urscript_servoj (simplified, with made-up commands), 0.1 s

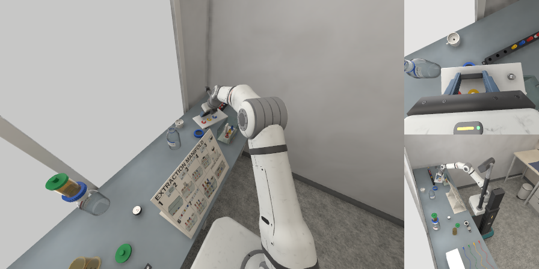R joints -42 47 69 22 39 -40, 595 554 221, 17 48 -86, 93 -36 -2, 50. Torso joints 523. Base. Head 33 46. Camera -8 194 755, 59 37 -72, 54 -84 0
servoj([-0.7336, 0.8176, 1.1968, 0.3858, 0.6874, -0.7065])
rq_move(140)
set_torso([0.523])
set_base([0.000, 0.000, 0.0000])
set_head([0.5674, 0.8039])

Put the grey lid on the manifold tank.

servoj([-0.6428, 0.8544, 1.1583, 0.4926, 0.7748, -0.9771])
rq_move(163)
set_base([0.000, 0.000, 0.0001])
